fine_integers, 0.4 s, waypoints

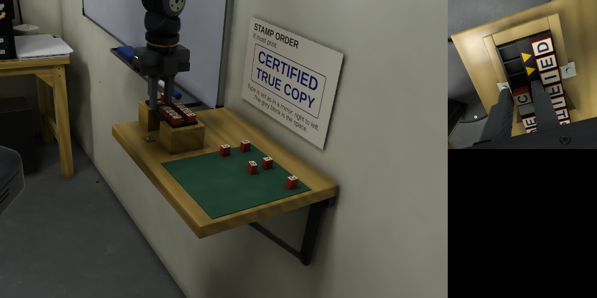R 434 -279 907, 0 0 -100, 60 -80 0, 23. Base. Camera -500 -464 1304, 88 3 -47, 9 -99 9
43357,-27851,90705,-29799,-9909,40,2337,0,0,0

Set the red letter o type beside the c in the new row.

43211,-28060,92259,-29811,-9902,51,2343,4,5,2
